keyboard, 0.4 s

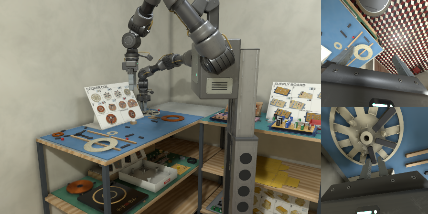R -136 425 1981, 0 100 -1, 78 0 -62, 20. L -132 144 1202, 0 100 0, 0 0 -100, 110. Base. Camera 1312, 0 20 98, 100 1 0

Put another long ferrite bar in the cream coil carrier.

R> d23 r28 s94 k3 e2 j2 z12
